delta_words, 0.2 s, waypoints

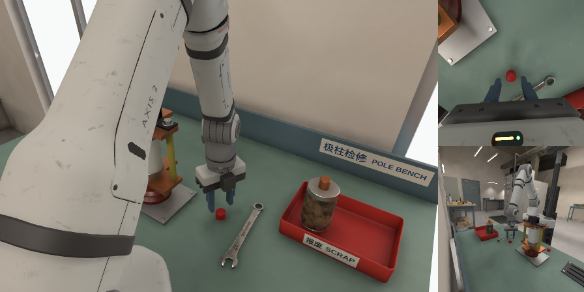R 6 544 545, 0 100 -1, 88 0 48, 42. Base. Camera 594, 0 56 83, 100 0 0

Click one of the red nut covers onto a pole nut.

R down 15 near 1 tipaway 0
